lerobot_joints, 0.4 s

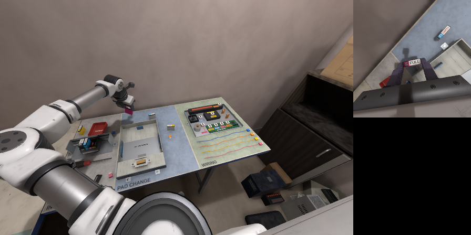R joints -57 104 96 88 86 65 -1, 874 122 139, 37 -2 -93, -49 -85 -18, 47. Torso joints 629. Base. Camera 249 -21 604, 69 -18 -70, -26 -97 0
{"j1.pos": -56.7, "j2.pos": 103.7, "j3.pos": 96.1, "j4.pos": 87.6, "j5.pos": 86.5, "j6.pos": 65.3, "j7.pos": -0.6, "grip.pos": 43, "t1.pos": 629.0, "forward.pos": 0.0, "left.pos": 0.0, "turn_left.pos": 0.0}

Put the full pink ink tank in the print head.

{"j1.pos": -65.0, "j2.pos": 108.1, "j3.pos": 97.6, "j4.pos": 96.8, "j5.pos": 91.6, "j6.pos": 64.4, "j7.pos": -35.6, "grip.pos": 34, "t1.pos": 629.0, "forward.pos": 0.0, "left.pos": 0.0, "turn_left.pos": 0.0}
